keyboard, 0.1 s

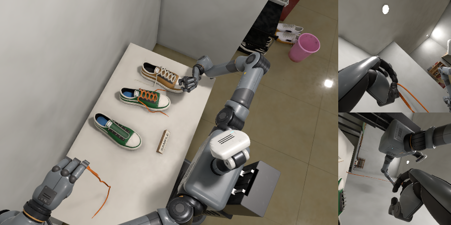R 192 1228 597, -93 7 -36, 28 -51 -82, 4, tips 17 32 108, 25 60 109, 6 44 75, -13 40 67. L -151 727 110, 38 56 74, -37 82 -44, 0, tips 17 -40 108, 24 -51 110, 6 -45 64, -14 -43 56. Base. Camera 1452, 10 93 34, 99 -11 0

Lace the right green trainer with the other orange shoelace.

L> d12 r26 w6 i1 e1
